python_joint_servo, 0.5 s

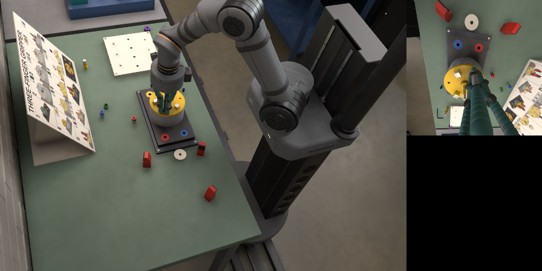R joints -49 93 30 112 -11 43 163, 413 -122 112, 1 0 -100, 62 79 0, 10. Torso joints 803. Base. Camera 679 626 1138, -28 -49 -82, -93 33 12
arm.servo_j([-0.856, 1.624, 0.528, 1.959, -0.191, 0.752, 2.843])
arm.gripper.move(0.010)
torso.move(0.803)
base.move(0.000, 0.000, 0.000)

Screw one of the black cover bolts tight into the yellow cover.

arm.servo_j([-0.833, 1.600, 0.526, 1.969, -0.192, 0.750, 2.569])
arm.gripper.move(0.017)
